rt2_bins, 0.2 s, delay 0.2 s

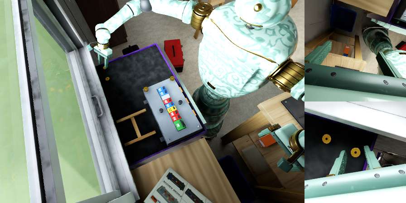R 557 -550 47, 43 11 -90, 23 -97 -1, 43. L 347 367 303, -2 0 -100, -23 -97 0, 110. Base. Camera 676 194 907, -20 -35 -91, -77 63 -8

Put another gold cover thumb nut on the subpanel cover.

0 127 130 122 128 128 128 156 128 128 128 128 128 128 0 128 128 128
